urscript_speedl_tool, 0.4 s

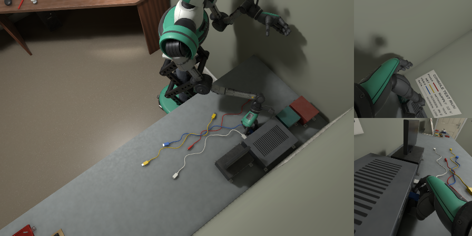R 368 1445 491, 25 87 -42, -83 -3 -56, 10, tips 16 29 107, 18 64 109, 6 45 63, -10 43 56, -23 42 51. L 453 1029 879, 20 12 -97, -97 -11 -22, 96, tips 15 12 123, 21 -106 124, 4 -106 125, -13 -107 122, -28 -104 102. Base. Camera 1465, -5 92 38, 100 6 0

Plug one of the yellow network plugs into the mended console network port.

speedl(in_tool([-0.005, 0.012, -0.107, 0.06, 0.00, -0.11]), a=5) # right
rq_move(203) # right
set_thumb([0.000, -0.009, -0.001]) # right
set_index([-0.003, 0.013, -0.003]) # right
set_middle([0.000, -0.002, 0.022]) # right
set_ring([0.002, -0.007, 0.015]) # right
set_little([0.002, -0.007, 0.012]) # right
speedl(in_tool([0.000, 0.000, 0.000, 0.00, 0.00, 0.00]), a=5) # left
rq_move(0) # left
set_thumb([0.000, 0.000, 0.000]) # left
set_index([0.000, 0.000, 0.000]) # left
set_middle([0.000, 0.000, 0.000]) # left
set_ring([0.000, 0.000, 0.000]) # left
set_little([0.000, 0.000, 0.000]) # left
set_base([0.000, 0.000, 0.000])
